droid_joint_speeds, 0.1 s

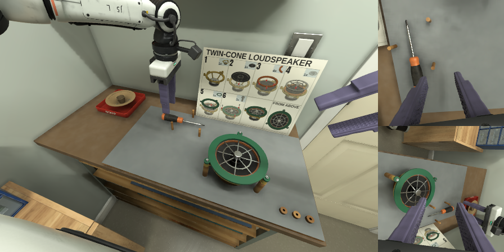R joints 93 67 -59 111 -49 83 -122, 380 -159 323, 4 70 -71, 4 71 71, 55. L joints 122 27 -125 79 -61 81 132, 535 199 165, 1 6 -100, -100 -1 -1, 50. Torso joints 386. Base. Head 15 45. Camera 148 21 477, 68 18 -71, 26 -97 0

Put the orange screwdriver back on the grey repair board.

[-0.01, 0.01, 0.00, 0.00, 0.00, -0.01, -0.01, 0.57, 0.49, 0.47, 0.00, 0.76, 0.03, 0.16, 0.24, 0.61, 0.003, 0.000, 0.000, 0.00, 0.00, 0.00]
